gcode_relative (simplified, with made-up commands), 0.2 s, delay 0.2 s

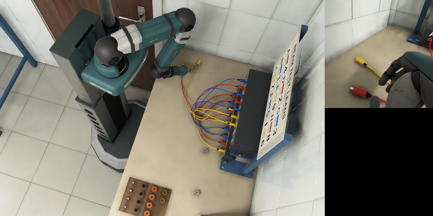R 249 321 862, -17 50 -85, 95 32 0, 13, tips 17 27 106, 17 67 108, 7 43 74. Base. Camera 575 -499 2420, -18 33 -93, 88 47 -1

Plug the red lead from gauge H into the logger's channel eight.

G91 G1 X0.4 Y16.2 Z-14.8 A0.1 B0.0 C1.4 S13.8
